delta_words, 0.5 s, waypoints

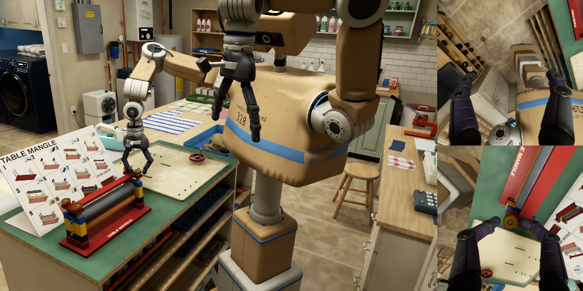R -282 543 1057, 0 100 0, -99 0 12, 34, tips 0 -25 146, 0 25 146. L 41 205 625, 0 100 0, -53 0 85, 126, tips 0 75 146, 0 -74 147. Base. Camera 725, 2 38 93, 100 -4 0

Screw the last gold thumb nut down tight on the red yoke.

R right 1 cw 3 close 26t500510500i500492500 L right 0 tipaway 0
